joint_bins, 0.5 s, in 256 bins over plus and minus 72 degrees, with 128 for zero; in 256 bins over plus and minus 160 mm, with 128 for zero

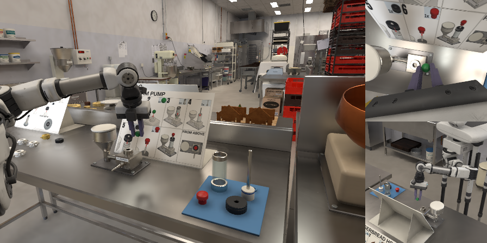R joints -74 102 76 109 91 95 -73, 721 177 143, 23 18 -96, 60 -80 -1, 20. Torso joints 630. Camera 219 -473 405, 73 63 -27, 65 -76 -3

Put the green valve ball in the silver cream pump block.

117 124 131 136 134 124 127 33 128
